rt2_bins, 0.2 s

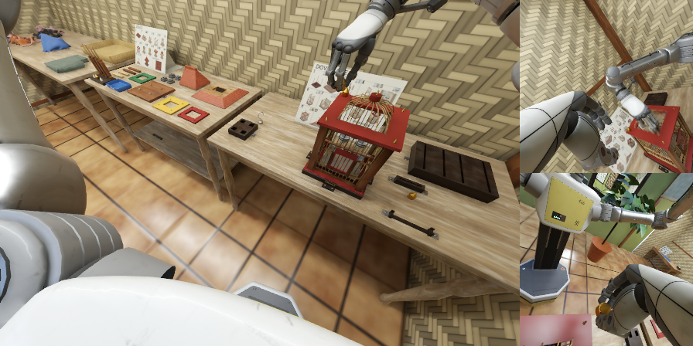R 664 -34 378, 0 1 -100, -69 73 1, 17, tips 15 31 134, 26 64 135, 6 64 136, -11 47 60. L 634 151 581, 22 -26 -94, -60 72 -34, 42, tips 14 -22 134, 25 -80 135, 7 -80 135, -11 -80 131. Base. Camera 130 26 584, 61 20 -77, 31 -95 0

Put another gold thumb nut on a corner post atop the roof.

0 127 136 101 127 128 139 251 128 128 128 128 128 128 128 128 128 128 128 128 128 128 128 128 128 128 152 128 128 128 128 128 128 128 128 128 128 128 128 128 128 128
